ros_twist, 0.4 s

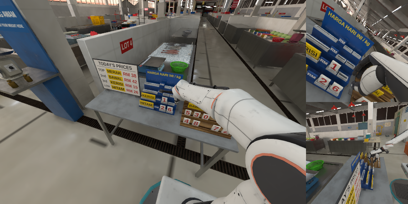R 635 215 127, 21 1 -98, 98 1 21, 19, tips 21 46 176, 34 87 178, 9 87 178, -14 57 92, -30 56 83. Base. Head 20 42. Camera 20 186 637, 70 26 -67, 34 -94 0

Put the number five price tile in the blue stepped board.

twist: {linear: {x: -0.034, y: -0.206, z: -0.022}, angular: {x: -0.01, y: 0.23, z: 0.02}}
gripper: {position: 0.020}
thumb: {thumb_x: 0.000, thumb_y: 0.000, thumb_z: 0.000}
index: {index_x: 0.000, index_y: 0.000, index_z: 0.000}
middle: {middle_x: 0.000, middle_y: 0.000, middle_z: 0.000}
ring: {ring_x: 0.000, ring_y: 0.000, ring_z: 0.000}
little: {little_x: 0.000, little_y: -0.003, little_z: 0.003}
cmd_vel: {linear: {x: 0.000, y: 0.000}, angular: {z: 0.000}}
head: {pan: 0.00, tilt: 0.00}
